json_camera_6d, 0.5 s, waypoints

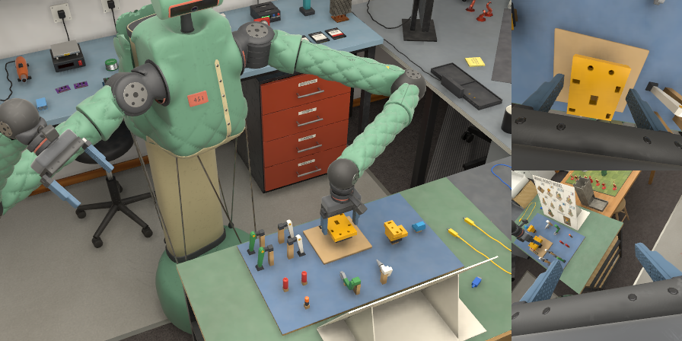R -364 30 1298, 71 68 19, -44 64 -63, 110. L 259 168 1804, 5 77 64, -93 27 -24, 94. Base. Camera 1395, -4 -76 -65
{"right": {"position": [-0.364, 0.030, 1.298], "rotation": [0.552, -0.366, -0.749, -0.439, 0.636, -0.634], "gripper": 0.110}, "left": {"position": [0.259, 0.168, 1.804], "rotation": [0.361, 0.585, -0.727, -0.931, 0.270, -0.245], "gripper": 0.094}, "base": [0.000, 0.000, 0.000]}

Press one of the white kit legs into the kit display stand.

{"right": {"position": [-0.364, 0.030, 1.298], "rotation": [0.553, -0.365, -0.749, -0.439, 0.636, -0.635], "gripper": 0.110}, "left": {"position": [0.225, 0.148, 1.789], "rotation": [0.076, 0.585, -0.808, -0.997, 0.049, -0.058], "gripper": 0.075}, "base": [0.000, 0.000, 0.000]}
